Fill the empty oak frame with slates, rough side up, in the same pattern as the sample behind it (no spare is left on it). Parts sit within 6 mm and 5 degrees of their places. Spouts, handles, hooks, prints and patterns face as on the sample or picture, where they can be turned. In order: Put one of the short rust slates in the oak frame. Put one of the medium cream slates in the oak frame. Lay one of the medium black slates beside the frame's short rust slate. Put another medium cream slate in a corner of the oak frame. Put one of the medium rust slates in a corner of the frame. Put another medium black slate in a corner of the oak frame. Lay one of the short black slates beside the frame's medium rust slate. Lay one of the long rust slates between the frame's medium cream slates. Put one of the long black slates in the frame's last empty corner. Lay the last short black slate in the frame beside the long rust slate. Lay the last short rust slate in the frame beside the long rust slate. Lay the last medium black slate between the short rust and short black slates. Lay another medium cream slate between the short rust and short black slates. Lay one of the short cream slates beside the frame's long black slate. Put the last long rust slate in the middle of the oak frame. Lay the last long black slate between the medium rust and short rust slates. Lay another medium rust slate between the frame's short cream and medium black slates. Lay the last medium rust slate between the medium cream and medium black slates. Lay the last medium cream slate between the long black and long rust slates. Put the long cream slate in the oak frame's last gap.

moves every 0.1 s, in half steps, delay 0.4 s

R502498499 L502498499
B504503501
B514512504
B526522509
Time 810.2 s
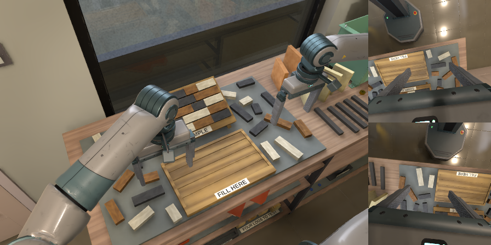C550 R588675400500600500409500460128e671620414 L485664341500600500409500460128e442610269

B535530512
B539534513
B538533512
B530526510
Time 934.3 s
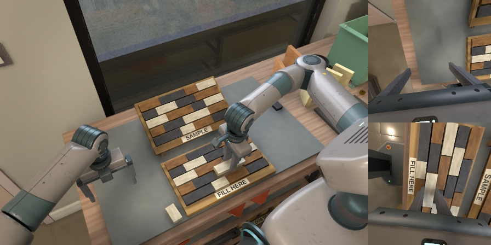C550 R538719380500600500456500590033e606652431 L439701347500600500589500545128e411629266

R502520499
R502512499
R502508499
hold
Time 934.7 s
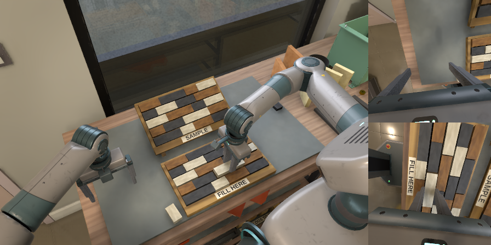C550 R538723380500600500455500589033e606655430 L439701347500600500589500545128e411629266

hold
hold
hold
R502498499500500500513
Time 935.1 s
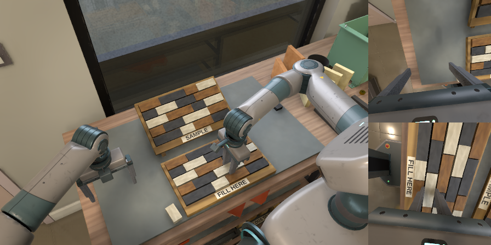C550 R538725380500600500455500589033e606657430 L439701347500600500589500545128e411629266

hold
hold
hold
R504484499
R504458499
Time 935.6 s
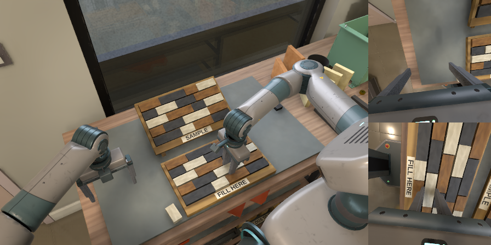C550 R538725379500600500455500589046e606657430 L439701347500600500589500545128e411629266

R507432502
R509414505
R520416520
R537428537
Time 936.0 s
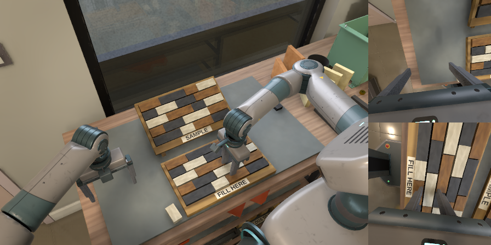C550 R538723380500600500455500589046e606656430 L439701347500600500589500545128e411629266

R558444559
R580456580e620470511
R585466586e626476503
R580474580
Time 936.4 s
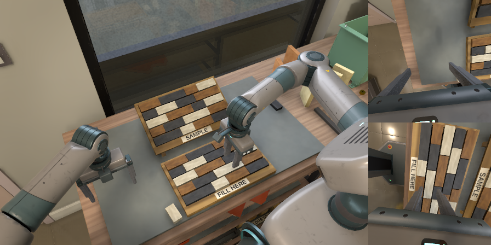C550 R541710382500600500455500589046e610647432 L439701346500600500589500545128e411629266

R559482560500500500540
R541488539500500500540
R523492520500500500540
R512496509502500499540
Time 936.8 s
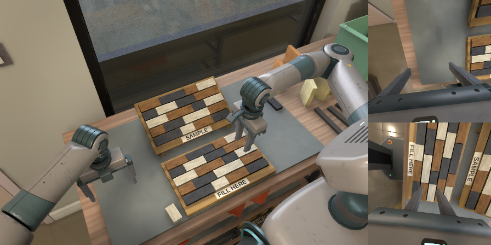C550 R553704396500600500455500589046e629642432 L439701347500600500589500545128e411629266

R504498502502500499536
hold
hold
hold
